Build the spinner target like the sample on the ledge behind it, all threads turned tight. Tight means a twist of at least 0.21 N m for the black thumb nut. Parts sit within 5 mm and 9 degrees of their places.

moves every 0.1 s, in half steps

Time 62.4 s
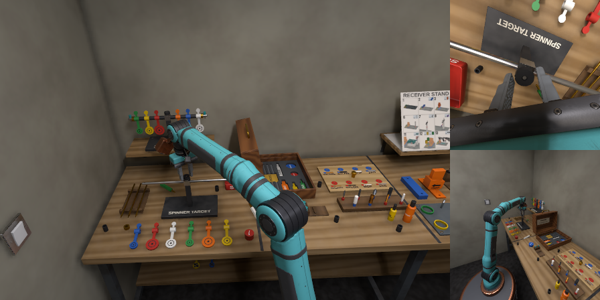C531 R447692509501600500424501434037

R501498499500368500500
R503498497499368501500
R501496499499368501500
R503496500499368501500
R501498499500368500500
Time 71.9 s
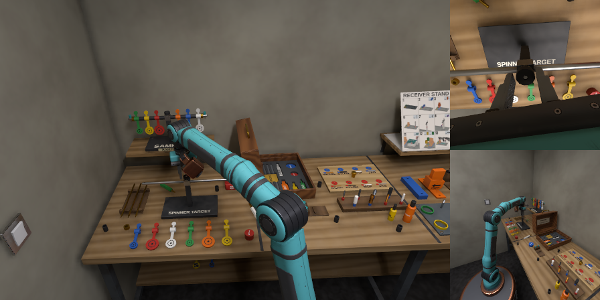C531 R447691509500600500598500519034

hold
hold
R501498499501512501500
R501498499501534501500
R501498499500564500500
R501498499500594500500
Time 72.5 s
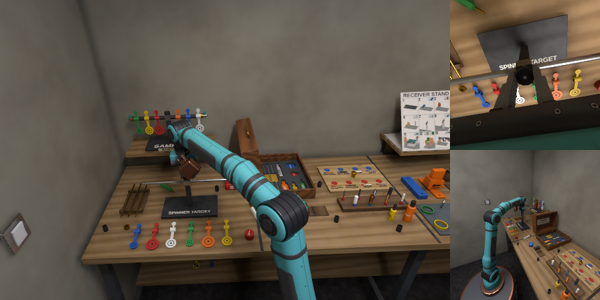C531 R447692509500600500600500500027

R501498499500616500500
R501498499500626500500
R501496499500628500500
R501496499500628500500
R501496499500628500500
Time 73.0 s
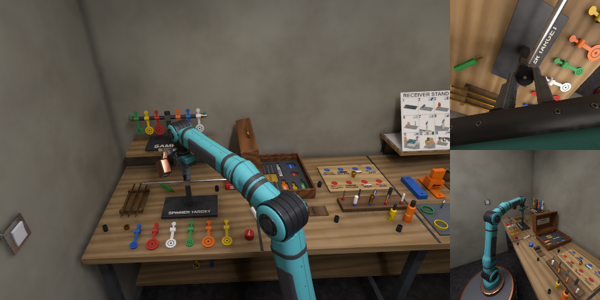C531 R447692509500600500558500418027

R501496499500628500500
R501496499500628500500
R501496499500628500500
R501496499500628500500
R501496499500628500500
